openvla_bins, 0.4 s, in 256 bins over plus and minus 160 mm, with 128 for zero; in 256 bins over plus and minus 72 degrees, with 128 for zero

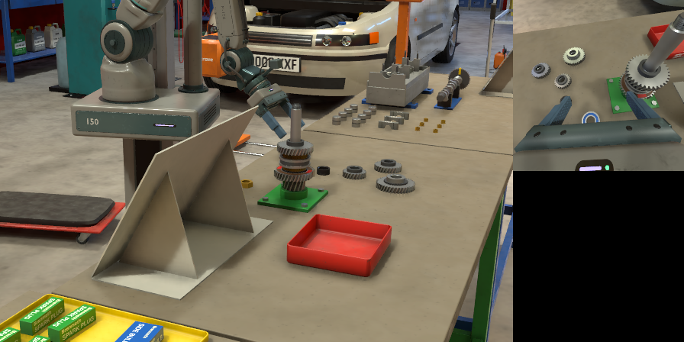R 87 -110 1900, 62 78 -9, -46 26 -85, 103. Base. Camera 1420, 1 -95 -30

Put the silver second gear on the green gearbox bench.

89 129 80 128 138 131 247 128 128 128
